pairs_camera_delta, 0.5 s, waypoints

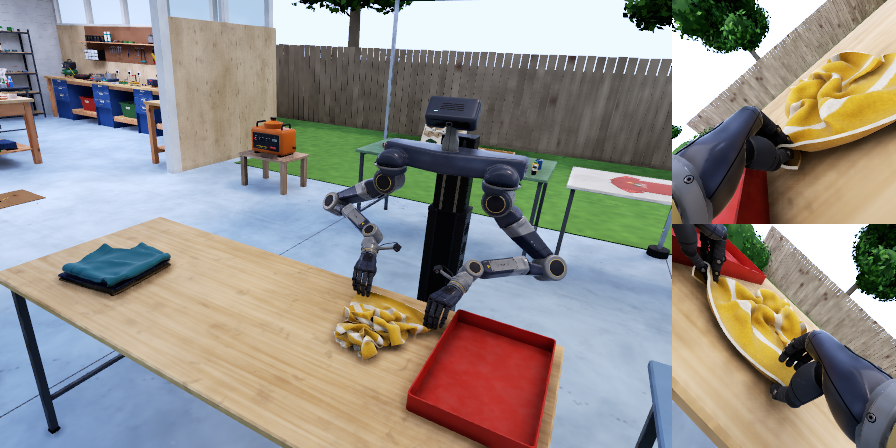R 114 246 1558, -11 99 1, -18 -1 -98, 37, tips 15 21 124, 21 73 126, 4 73 125, -12 73 122, -27 76 109. L 299 319 1387, -39 92 1, 61 25 75, 0, tips 15 -39 125, 22 -50 126, 3 -48 125, -13 -47 122, -28 -49 109. Base. Camera 1627, 4 -93 -37

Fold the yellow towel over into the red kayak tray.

R: position x=-2 y=+2 z=-5 rotation rx=-0.3 ry=+0.0 rz=+0.2 grip=+1 thumb thumb_x=+0 thumb_y=-1 thumb_z=+0 index index_x=+0 index_y=+1 index_z=+0 middle middle_x=+0 middle_y=+0 middle_z=+0 ring ring_x=+0 ring_y=+0 ring_z=+0 little little_x=+0 little_y=+0 little_z=+0 | L: position x=+0 y=+0 z=+0 thumb thumb_x=+6 thumb_y=-45 thumb_z=-28 index index_x=-5 index_y=+27 index_z=-15 middle middle_x=+3 middle_y=+13 middle_z=-7 ring ring_x=+0 ring_y=+0 ring_z=+0 little little_x=+0 little_y=+0 little_z=+0 | base forward=+0 left=+0 turn_left=+0.0
